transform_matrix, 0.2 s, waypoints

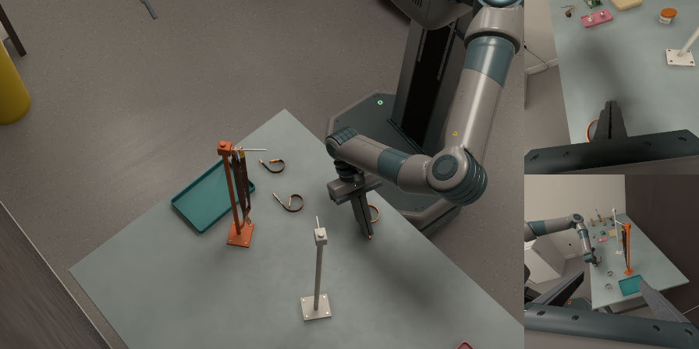R 652 -190 1304, -1 79 -61, 94 -20 -27, 128. L 501 363 819, 10 59 -80, 99 -17 0, 2. Camera 1094 870 2474, -25 -43 -87, -82 57 -5
right matrix: 0.331 0.943 -0.008 0.652 0.580 -0.197 0.790 -0.190 0.744 -0.267 -0.613 1.304; gripper: 0.128
left matrix: 0.136 0.985 0.101 0.501 0.790 -0.170 0.589 0.363 0.598 0.000 -0.802 0.819; gripper: 0.002

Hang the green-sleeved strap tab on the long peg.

right matrix: 0.331 0.944 -0.008 0.652 0.581 -0.197 0.790 -0.190 0.744 -0.266 -0.613 1.304
left matrix: 0.136 0.985 0.103 0.500 0.791 -0.171 0.588 0.359 0.597 0.002 -0.802 0.855; gripper: 0.000
